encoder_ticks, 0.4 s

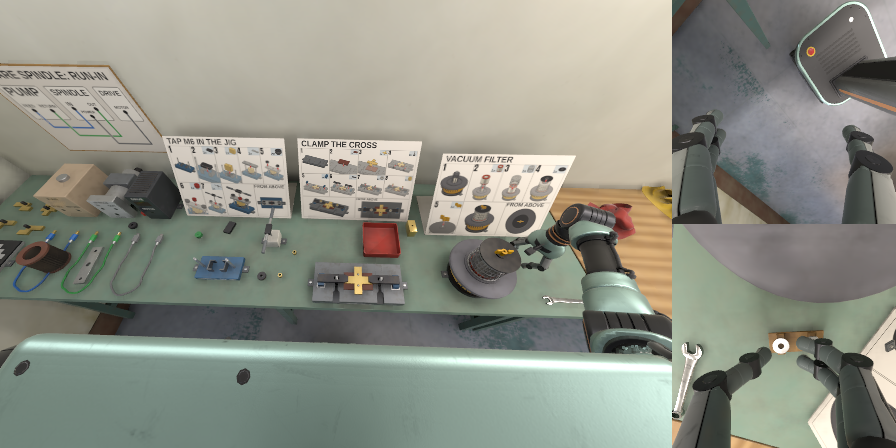R joints 17 45 57 43 -84 -50, 445 -604 913, 0 1 -100, 89 47 0, 27, tips 0 -22 145, 12 21 146, -12 22 146. L joints -58 32 123 18 -62 69, 109 329 832, 0 0 -100, -64 -77 0, 126, tips 0 75 145, 12 -74 147, -12 -74 147. Torso joints 861. Base. Camera 121 1 1609, 54 2 -84, 3 -100 0
2245,2565,2702,2541,1093,1474,27,0,-22,145,12,21,146,-12,22,146,1387,2410,3443,2258,1346,2831,126,0,75,145,12,-74,147,-12,-74,147,861,0,0,2048

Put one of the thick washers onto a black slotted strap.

2254,2552,2672,2526,1114,1460,27,0,-23,145,12,22,146,-12,22,146,1387,2409,3443,2258,1346,2831,126,0,75,145,12,-74,147,-12,-74,147,861,0,0,2048
